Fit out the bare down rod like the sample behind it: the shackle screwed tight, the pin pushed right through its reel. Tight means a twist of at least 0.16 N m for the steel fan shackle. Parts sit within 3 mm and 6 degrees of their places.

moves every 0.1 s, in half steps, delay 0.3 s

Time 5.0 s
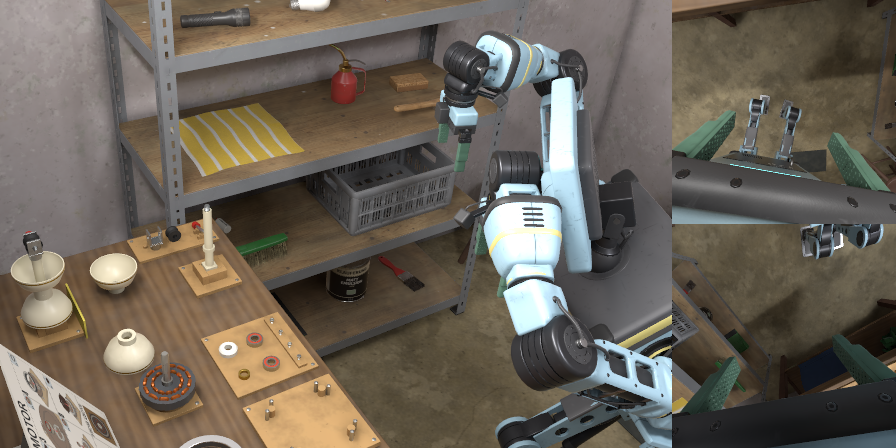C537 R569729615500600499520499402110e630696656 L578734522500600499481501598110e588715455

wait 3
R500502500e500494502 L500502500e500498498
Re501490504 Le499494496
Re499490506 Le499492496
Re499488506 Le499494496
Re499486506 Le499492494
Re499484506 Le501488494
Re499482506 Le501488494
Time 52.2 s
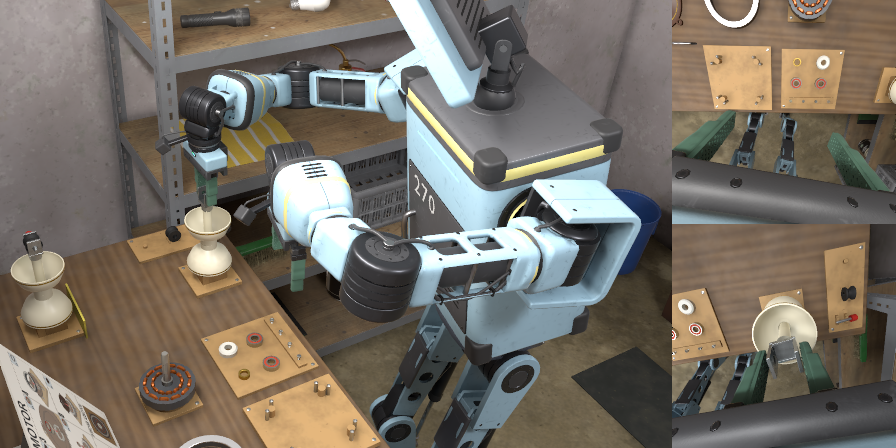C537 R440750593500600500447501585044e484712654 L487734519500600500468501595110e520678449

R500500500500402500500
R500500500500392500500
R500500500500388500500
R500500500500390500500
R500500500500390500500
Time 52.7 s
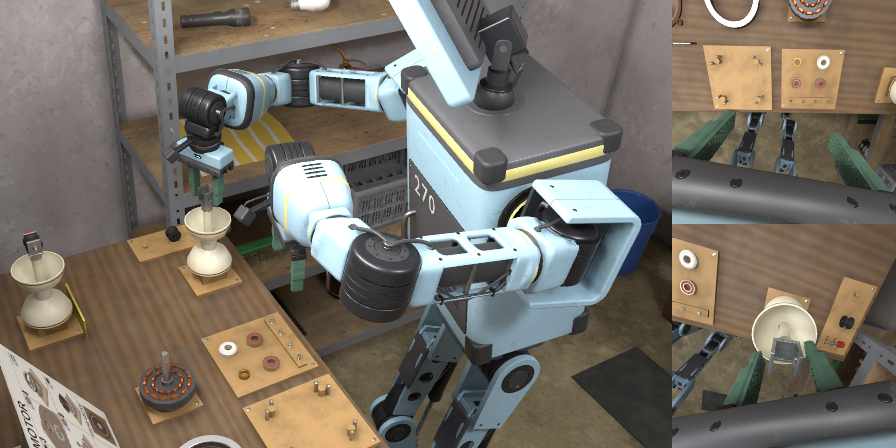C537 R440750593500600500408500540048e484711654 L487734519500600500468501595110e520678449

R500500500500390500500
R500500500500390500500
R500500500500390500500
R500500500502388500500
R500498500502388500500
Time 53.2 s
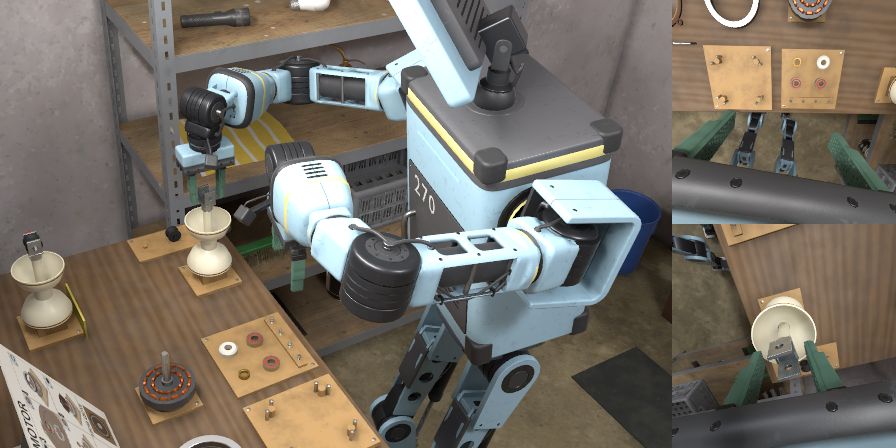C537 R440750593500600499419500441048e484709654 L487734519500600500468501595110e520678449

R500498500500388500500
R500500500500388500500
R500502500500388500500
R500500500500398500460
R500500500500444500460
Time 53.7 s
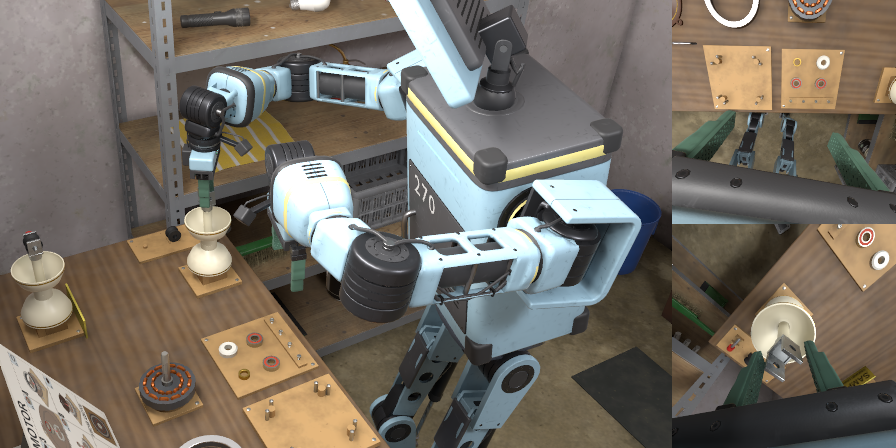C537 R440750593500600500511500401048e484707655 L487734519500600500468501595110e520678449

R500500500500496500460
R500500500500546500468
R500500500500580500500
R500500500500598500500
R500500500500608500500
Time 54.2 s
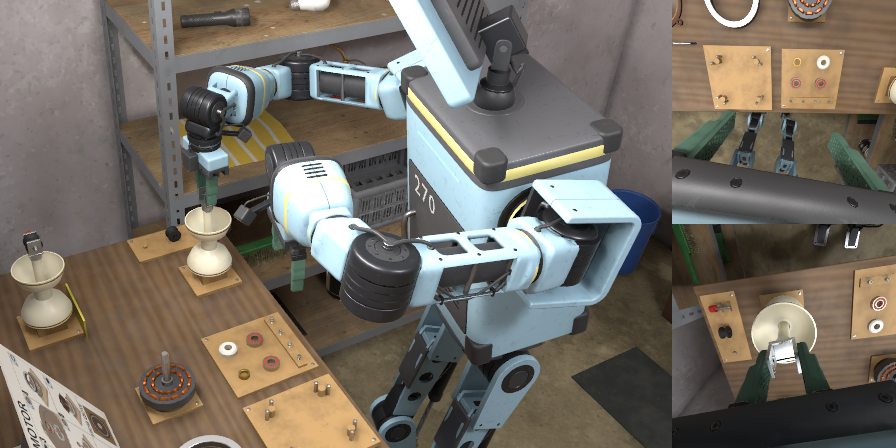C537 R440750593500600499556500417032e484707655 L487734519500600500468501595110e520678449

R500500500500612500500
R500500500500610500500e500498500
R500500500500612500500
R500500500498612500500
R500500500498610500500
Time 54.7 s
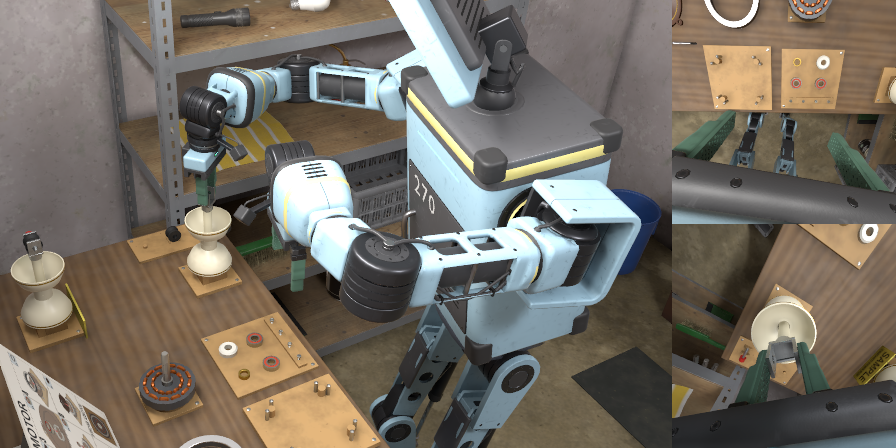C537 R440750593500600500465500406032e484708655 L487734519500600500468501595110e520678449

R500500500500610500500
R500500498500610500500
R502500500498612500500
R502500500498612500500
R500500500498612500500
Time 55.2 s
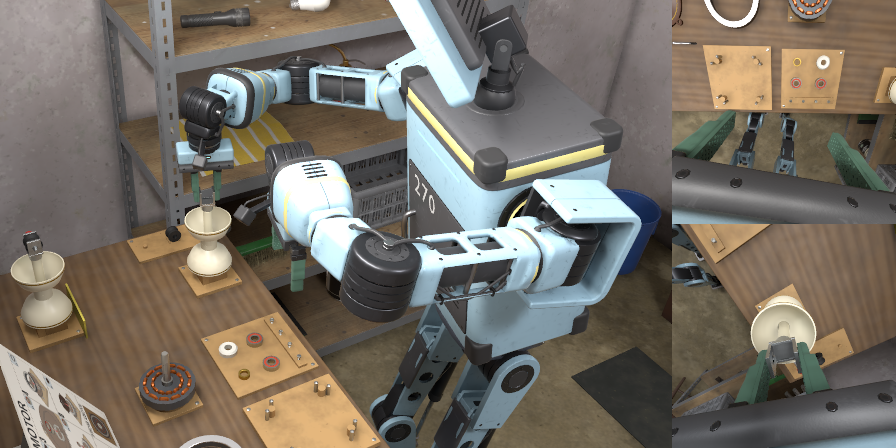C537 R440750593500600500401500483032e484709654 L487734519500600500468501595110e520678450

R500500500500610500500
R500500500500604500500
R500500500500564500500
R500500500500522500500
R500498500500504500500
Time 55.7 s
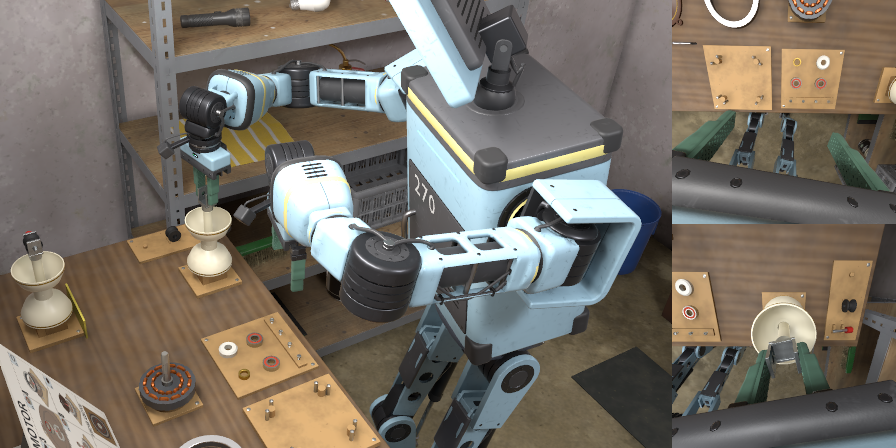C537 R440751593500600500436500577032e484711654 L487734519500600500468501595110e520678450

hold
R502498500500498500516
R502498500500492500500
R500498500500480500500
R500502500500452500500
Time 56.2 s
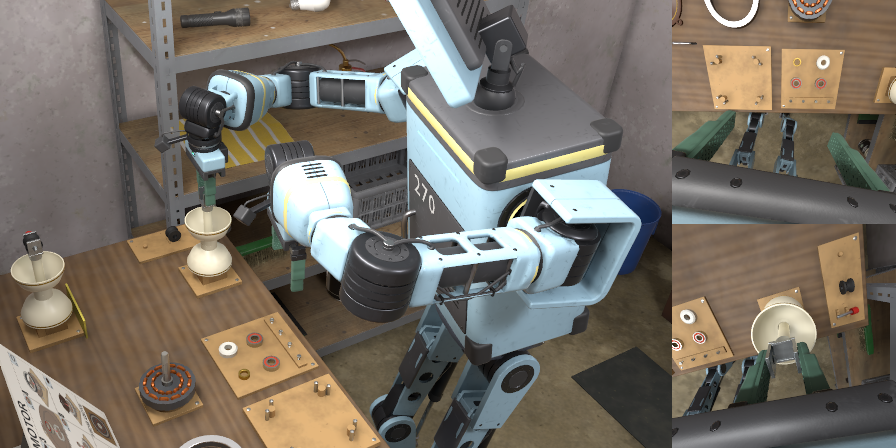C537 R440751593500600500452500588032e484712653 L487734519500600500468501595110e520678450

R500502500500422500500
R500500500500404500500
R500498500500396500500
R500500500500392500500
R500500500500392500500
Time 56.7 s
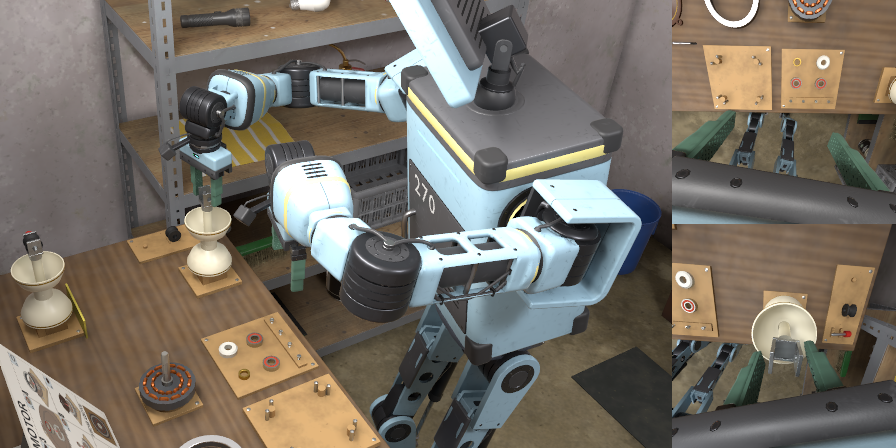C537 R440750593500600500418500558048e484711654 L487734519500600500468501595110e520678450

R500500500500392500500
R500500500500392500500
R500500500502392500500
R500500500502390500500
R500500500500390500500
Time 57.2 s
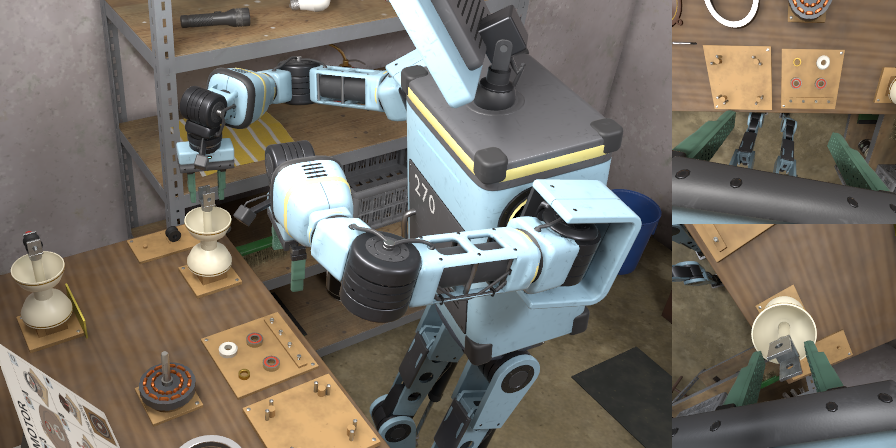C537 R440750593500600499408500461048e484709654 L487734519500600500468501595110e520678450

R498500500500392500500
R500498500500392500500
R500500500502392500500
R500500500502392500500
R500500498500400498460
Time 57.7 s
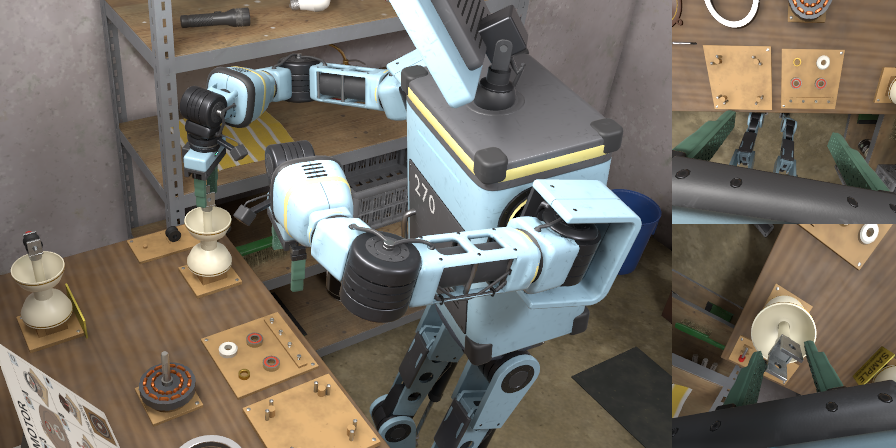C537 R440750593500600500485500401048e484708655 L487734519500600500468501595110e520678450

R500500500500444498460
R500500500500498500462
R500500500500546502500
R500500500500580500500
R500500500500598500500
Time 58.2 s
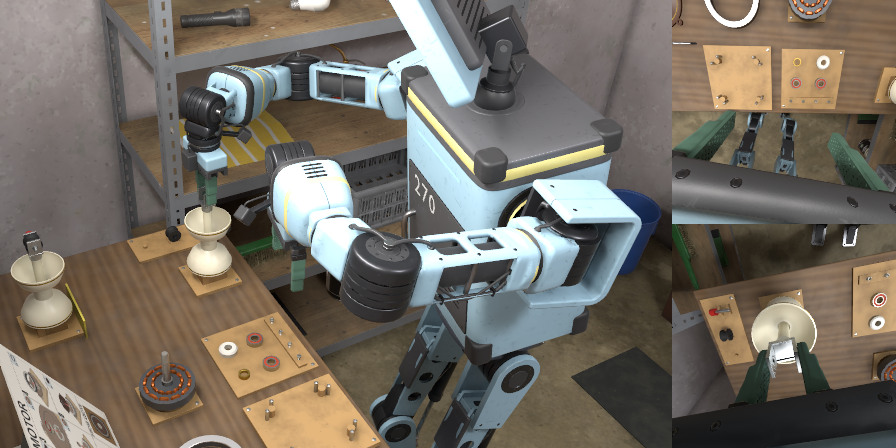C537 R440750593500600500556499417032e484707655 L487734519500600500468501595110e520678450

R500500500500606500500
R500500500500608500500
R500500500500606500500e500498500
R500500500500608500500
R500500500500608500500
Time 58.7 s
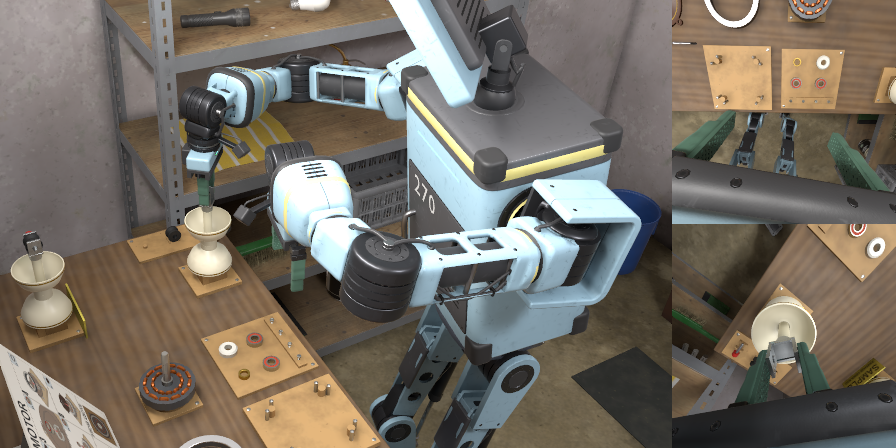C537 R440750593500600500479500402032e484708655 L487734519500600500468501595110e520678450

R500500500500610500500
R500500500500608500500
R500500500500610500500
R502500500500610500500
R502500500500608500500
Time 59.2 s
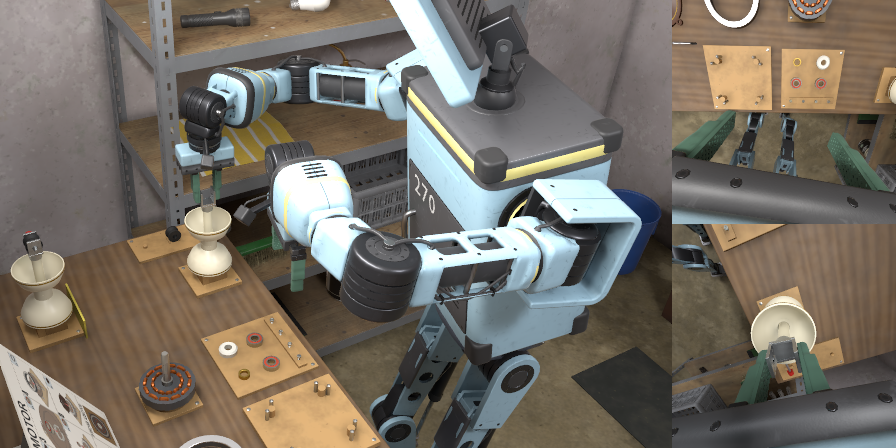C537 R440750593500600500406500466032e484709654 L487734519500600500468501595110e520678450

R502500500500608500500
R500500500500608500500
R500500500500600500516
R500500500500554500500
R500500500500504500500
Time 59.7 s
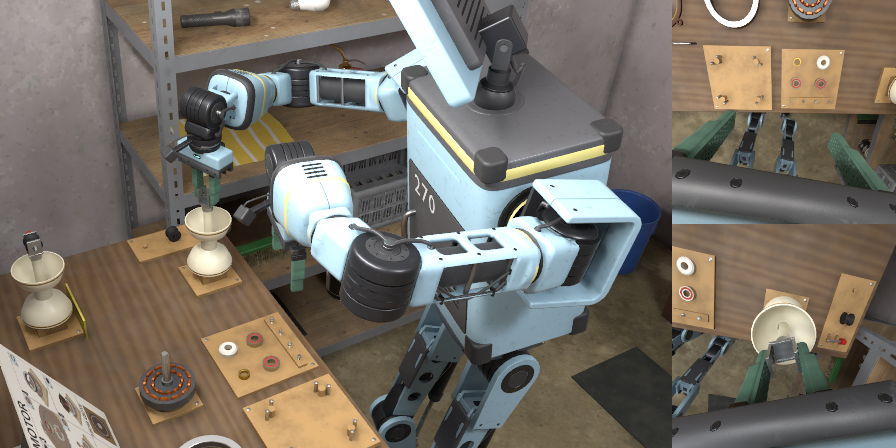C537 R440750593500600500423500563032e484711654 L487734519500600500468501595110e520678450

R502500500500456500500
R500500500500420500500
R500500500500400498500
R500498500500392498500
R500498500500390500500
